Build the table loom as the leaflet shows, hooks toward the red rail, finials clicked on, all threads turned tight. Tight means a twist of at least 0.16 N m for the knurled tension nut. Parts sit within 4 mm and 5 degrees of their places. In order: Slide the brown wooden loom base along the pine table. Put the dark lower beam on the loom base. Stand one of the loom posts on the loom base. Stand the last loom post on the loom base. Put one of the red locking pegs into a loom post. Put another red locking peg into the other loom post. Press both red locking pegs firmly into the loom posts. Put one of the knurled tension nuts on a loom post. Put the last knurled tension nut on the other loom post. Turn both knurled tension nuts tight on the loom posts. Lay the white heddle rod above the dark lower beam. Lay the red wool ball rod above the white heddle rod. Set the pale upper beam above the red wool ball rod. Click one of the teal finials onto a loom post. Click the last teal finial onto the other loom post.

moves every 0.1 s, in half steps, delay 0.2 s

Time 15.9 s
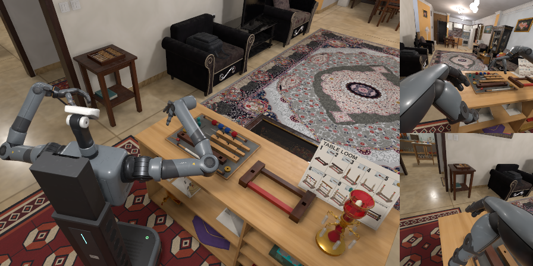C542 R456739550451587491482500598096t517487622i529606623m506607625r487540567e514733453 L340718548566566465441517421055t517489624i527417625m506417625r484417621e265748480

hold
hold
hold
hold
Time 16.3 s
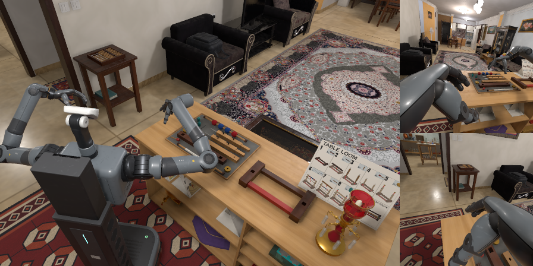C542 R454739552451587490481500598096t517487622i529606623m506607625r487540567e514733454 L339718547567566466442517420055t517489624i527417625m506417625r484417621e265748479

R505504496t500501500
R538512475498506494500t500506502i499494501m500494500
R572520452497512486500t500511502i499489501m500488500
R586522439496514484500t500514502i499489501m500488500
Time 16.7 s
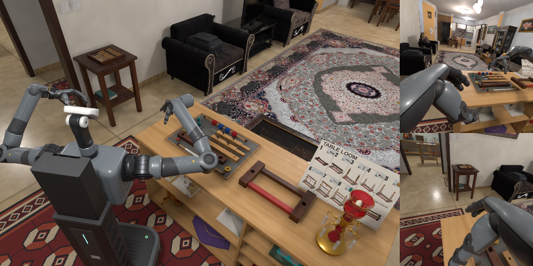C542 R456739551452587490481500598096t517487622i529606624m506607625r487540567e514732450 L339718548567566466442517420055t517489624i527417625m506417625r484417621e265748479

R586524439494512483500t500511500i499488500m500488500
R585526441494512483500t500509499i499488500m500488500
R587526442494514483500t500509499i499489500m500488500
R589524442494514483500t500511500i499490500m500488500
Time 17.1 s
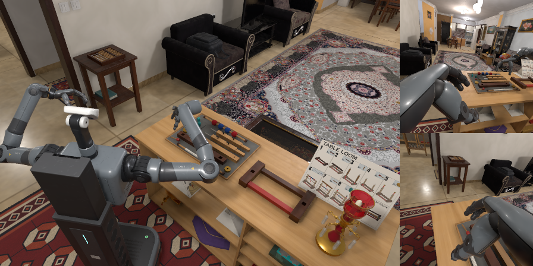C542 R475744538461592492492505600072t517502624i528591625m506592625r487540567e514734433 L339718547567566466442517420055t517489624i527417625m506417625r484417621e265748479

R589524440494512483500t500506500i500499500m500499500
R589524440494514483500t500514499i500494499m500495499r500500498
R589524442496514482500t500502500i500497500m500497500r500500499
R587526442496514482500t500504500m500496500
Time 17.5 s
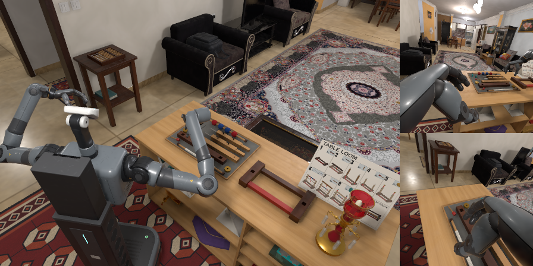C542 R494749525471595493504509600052t517513624i527581625m506582625r487540567e511745422 L339718547567566466442517420055t517489624i527417625m506417625r484417621e265748479

R589526442494514483500t501513498i499492499m500491498r500500498
R589524442494514483500t500499500i500501500m500500501r500500501
R587526442494514483500i500502500m500502500
R589526442494514483500m500504501e486504467
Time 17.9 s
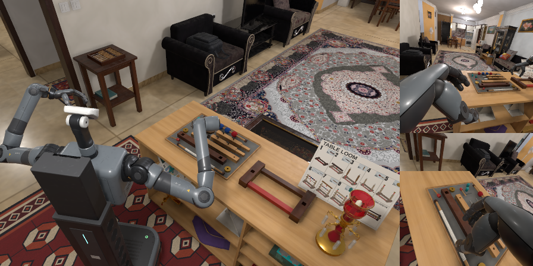C542 R514754512482598492516510598034t518523623i526574624m506574623r487540565e506751413 L339718547567566466442517420055t517489624i527417625m506417625r484417621e265748479

R589526442494514483500e486500469
R587526442494514483500e486504473
R587526442496514482500e487502477
R589526442496514482500
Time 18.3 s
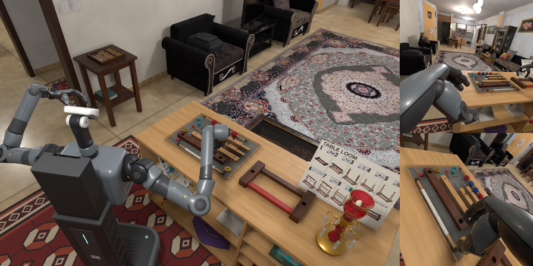C542 R534759499493599489527512595045t517516623i526578625m506578624r487540567e503753406 L339718547567566466442517420055t517489624i527417625m506417625r484417621e265748479

R587526442496514484500
R588524444496514484500
R587526442494514483500
R587526442494514483500
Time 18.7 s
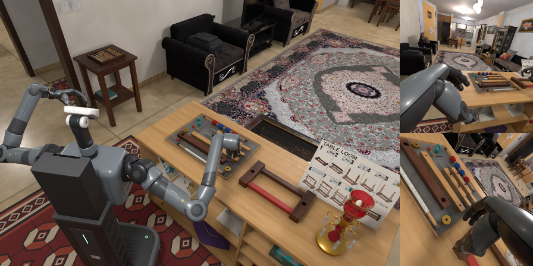C542 R553765486504599487539511592045t517516623i526578625m506578624r487540567e500754402 L339718547567566466442517420055t517489624i527417625m506417625r484417621e265748479

R587526442496514482500
R586528443496514482500e497494492
R586528445496514482500e500490496
R588526444496514482500e504492500
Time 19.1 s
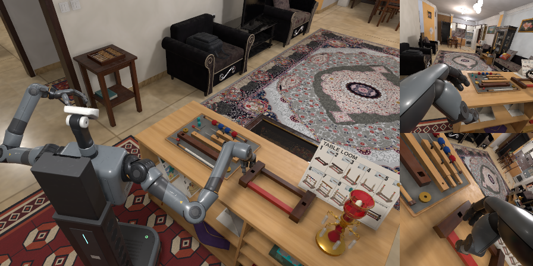C542 R573770473514597482550509586045t517516623i526578625m506578624r487540567e498754400 L339718547567566466442517420055t517489624i527417625m506417625r484417621e265748479

R590526443496514482500e507494506
R588526444496514482500e508494510
R586528445496514482500e511492513
R584532446496512484500
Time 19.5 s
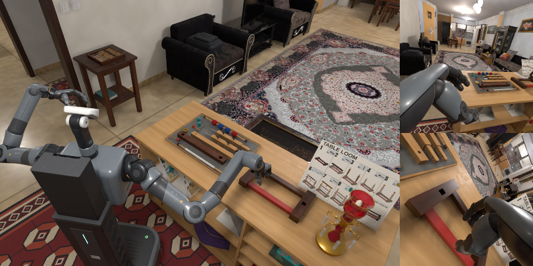C542 R593775460523594476559505580045t517516623i526578625m506578624r487540567e499753401 L339718547567566466442517420055t517489624i527417625m506417625r484417621e265747479

R578536452496512484500
R554552467498508488500
R528562483499504492500
R511544494
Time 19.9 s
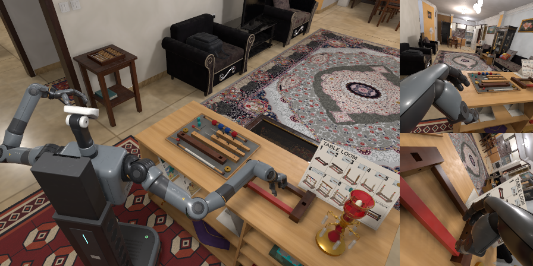C542 R610782448530591471567501574045t517516623i526578625m506578624r487540567e502753405 L339718547567566466442517420055t517489624i527417625m506417625r484417621e265748479

R502518499
hold
hold
hold
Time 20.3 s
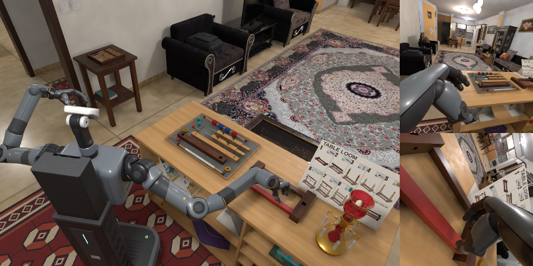C542 R613789446532590470568500573045t517516623i526578625m506578624r487540567e501755406 L339718547567566466442517420055t517489624i527417625m506417625r484417621e265747479

hold
R497522499
R496542495
R496546495500502500500
R497540497t500503500i500497500m500497500
